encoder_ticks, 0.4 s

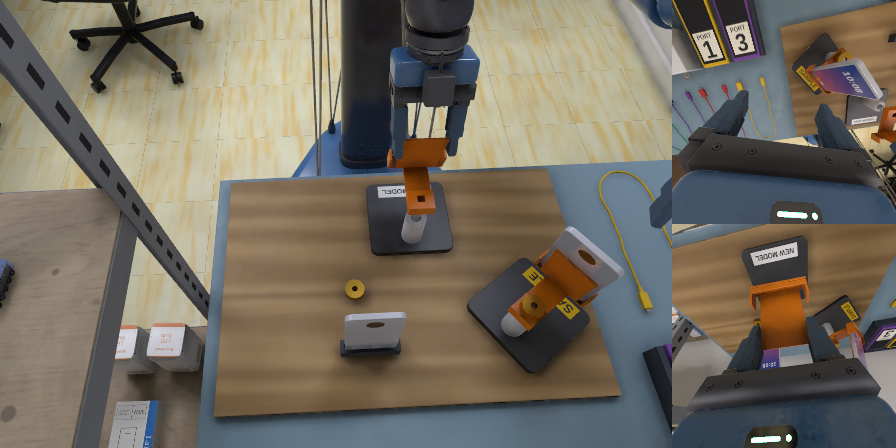R joints -36 6 112 -11 -102 32, 453 1 1025, 32 0 -95, 0 100 0, 59. L joints 6 32 86 2 -112 154, 622 269 1086, 10 -2 -99, -35 -93 -2, 94. Torso joints 816. Base. Camera 838 -128 1509, -49 1 -87, 5 100 -1
1644,2112,3323,1926,888,2409,59,2121,2414,3024,2071,772,3796,94,816,0,0,2048

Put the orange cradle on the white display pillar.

1647,2108,3318,1932,894,2403,51,2121,2413,3026,2071,772,3796,94,816,0,0,2048
